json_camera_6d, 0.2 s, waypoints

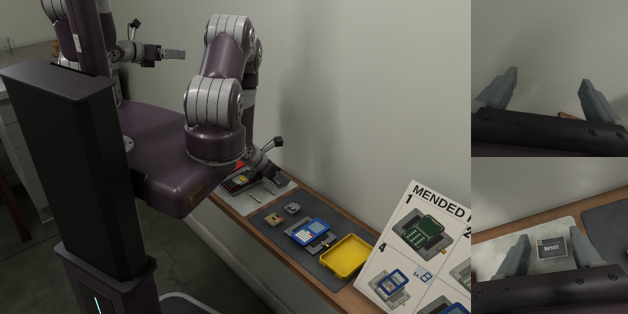R 145 62 1289, 59 38 72, 53 49 -69, 60. L -211 -346 1320, 75 -10 65, 66 19 -73, 94. Base. Camera 821, 0 -82 -57
{"right": {"position": [0.145, 0.062, 1.289], "rotation": [0.617, -0.782, -0.089, 0.525, 0.493, -0.693], "gripper": 0.060}, "left": {"position": [-0.211, -0.346, 1.320], "rotation": [0.049, -0.976, -0.211, 0.661, 0.191, -0.726], "gripper": 0.094}, "base": [0.000, 0.000, 0.000]}

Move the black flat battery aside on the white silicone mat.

{"right": {"position": [0.143, 0.069, 1.295], "rotation": [0.632, -0.772, -0.067, 0.525, 0.491, -0.695], "gripper": 0.060}, "left": {"position": [-0.212, -0.346, 1.321], "rotation": [0.049, -0.976, -0.211, 0.661, 0.190, -0.726], "gripper": 0.094}, "base": [0.000, 0.000, 0.000]}
